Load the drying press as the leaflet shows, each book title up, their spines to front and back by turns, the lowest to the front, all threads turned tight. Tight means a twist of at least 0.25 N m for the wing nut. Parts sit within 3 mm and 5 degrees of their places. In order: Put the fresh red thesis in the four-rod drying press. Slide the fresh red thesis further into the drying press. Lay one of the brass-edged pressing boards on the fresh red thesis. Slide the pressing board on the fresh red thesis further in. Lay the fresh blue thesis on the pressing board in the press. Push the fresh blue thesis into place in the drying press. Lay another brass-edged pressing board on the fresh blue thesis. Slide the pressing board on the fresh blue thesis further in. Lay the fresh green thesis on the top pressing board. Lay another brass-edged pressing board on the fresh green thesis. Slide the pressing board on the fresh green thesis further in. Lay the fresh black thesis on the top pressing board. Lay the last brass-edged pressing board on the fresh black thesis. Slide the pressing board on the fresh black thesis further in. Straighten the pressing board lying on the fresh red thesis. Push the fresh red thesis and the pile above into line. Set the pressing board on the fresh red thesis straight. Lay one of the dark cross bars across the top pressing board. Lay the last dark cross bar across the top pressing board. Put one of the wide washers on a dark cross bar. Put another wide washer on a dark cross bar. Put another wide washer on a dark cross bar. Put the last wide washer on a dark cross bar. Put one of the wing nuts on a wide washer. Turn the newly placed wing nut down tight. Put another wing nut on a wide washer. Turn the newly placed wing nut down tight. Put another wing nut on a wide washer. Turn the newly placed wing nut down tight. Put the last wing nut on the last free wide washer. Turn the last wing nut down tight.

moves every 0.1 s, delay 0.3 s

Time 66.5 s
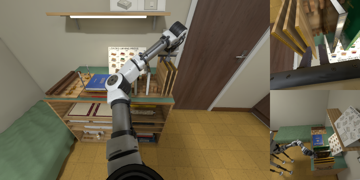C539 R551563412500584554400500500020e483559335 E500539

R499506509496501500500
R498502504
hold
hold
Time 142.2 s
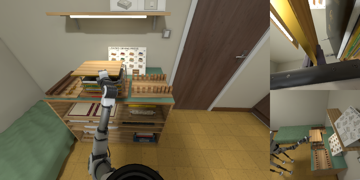C539 R443576396456501590501600500010e454645288 E500539

R501508499503501501500
R501519498503502501500
R501531499
R500533499e517519480
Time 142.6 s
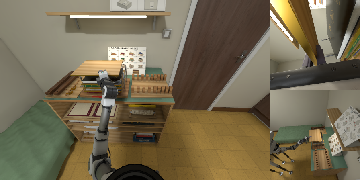C539 R443576396456500590501600501010e454645288 E500539

R501531500e515516482
R499522499e512511487
R500511499e510505494
Re505502498
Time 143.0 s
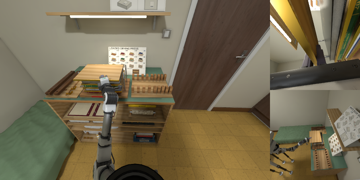C539 R443587396458499591501600502010e461653281 E500539

hold
hold
hold
hold
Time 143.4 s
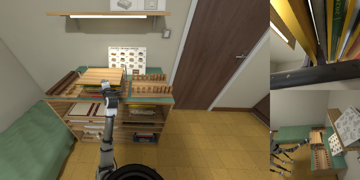C539 R443593396458499591501600501010e464656277 E500539

hold
R500496499
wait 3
R500503500501500501500
R499509500498501500514
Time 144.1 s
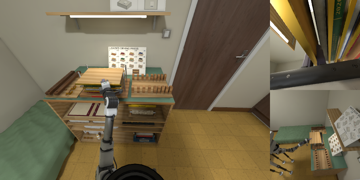C539 R443593396458499591501600501010e463656277 E500539

R499508501498501500500
R500502500
hold
hold
